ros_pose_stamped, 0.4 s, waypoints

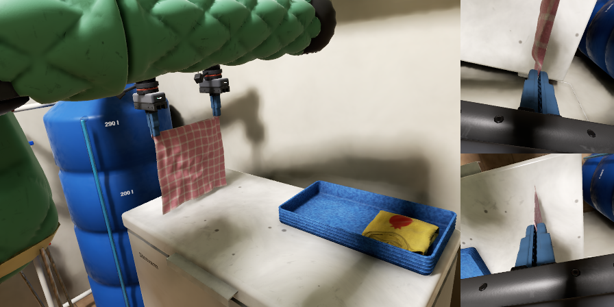R 560 208 287, 0 0 -100, 0 100 0, 2. L 825 206 294, 0 0 -100, 0 100 0, 2. Base. Camera 54 -635 504, 66 68 -31, 69 -72 -10
right_pose: {position: {x: 0.5602, y: 0.2076, z: 0.2865}, orientation: {x: 0.000, y: -1.000, z: 0.001, w: 0.001}}
right_gripper: {position: 0.0024}
left_pose: {position: {x: 0.8253, y: 0.2062, z: 0.2940}, orientation: {x: -0.001, y: -1.000, z: 0.000, w: 0.002}}
left_gripper: {position: 0.0019}
base: {forward: 0.0000, left: 0.0000, turn_left: 0.000}

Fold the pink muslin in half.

right_pose: {position: {x: 0.5603, y: 0.2069, z: 0.2850}, orientation: {x: 0.000, y: -1.000, z: 0.001, w: 0.002}}
right_gripper: {position: 0.0050}
left_pose: {position: {x: 0.8253, y: 0.2056, z: 0.2932}, orientation: {x: -0.001, y: -1.000, z: 0.000, w: 0.001}}
left_gripper: {position: 0.0049}
base: {forward: 0.0000, left: -0.0001, turn_left: 0.000}
